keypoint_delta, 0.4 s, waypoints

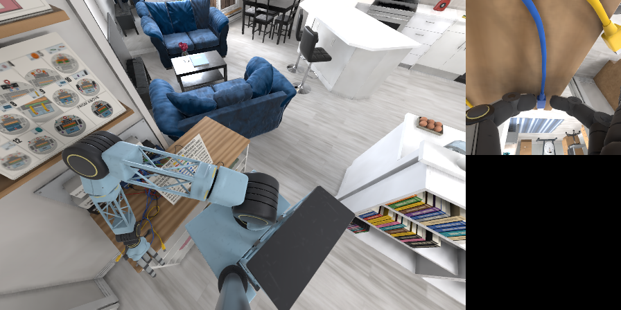R -520 1069 -16, -9 91 -40, 91 -9 -41, 20, tips 0 -23 158, 30 125 157, 0 20 160, -30 124 157. Base. Camera 1899, 0 84 54, 100 0 0

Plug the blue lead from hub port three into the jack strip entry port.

R500506500496500501504499497t500500500i500499501m500500500r500500500 B500500500
